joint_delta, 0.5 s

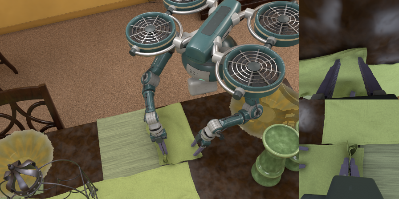R joints 53 14 -62 62 60 -63 -2, 443 -21 53, 20 37 -91, 66 -73 -15, 3. L joints 9 23 -28 106 31 -77 -15, 338 97 23, 30 -32 -90, 74 67 0, 45. Torso joints 564. Camera 976 459 1510, -43 -41 -80, -56 82 -12

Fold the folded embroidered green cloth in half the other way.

R509490518477559475436498
